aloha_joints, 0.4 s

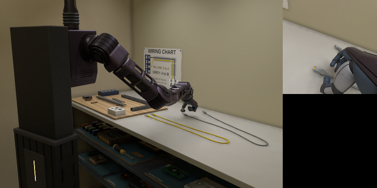R joints 37 27 -23 66 32 -52 40, 642 -234 879, 16 38 -91, 92 -40 -1, 15, tips 14 20 90, 14 59 91, 5 36 62, -8 34 56, -18 33 50. Torso joints 736. Base. Camera -735 -927 1287, 79 58 -20, 59 -81 0
[0.642, 0.467, -0.401, 1.156, 0.564, -0.911, 0.700, 0.19, 0.014, 0.020, 0.090, 0.014, 0.059, 0.091, 0.005, 0.036, 0.062, -0.008, 0.034, 0.056, -0.018, 0.033, 0.050, 0.736, 0.000, 0.000, 0.000]

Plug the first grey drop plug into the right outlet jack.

[0.673, 0.408, -0.424, 0.996, 0.563, -0.802, 0.637, 0.19, 0.014, 0.020, 0.090, 0.014, 0.059, 0.091, 0.005, 0.036, 0.062, -0.008, 0.034, 0.056, -0.018, 0.033, 0.050, 0.737, 0.000, 0.000, 0.000]
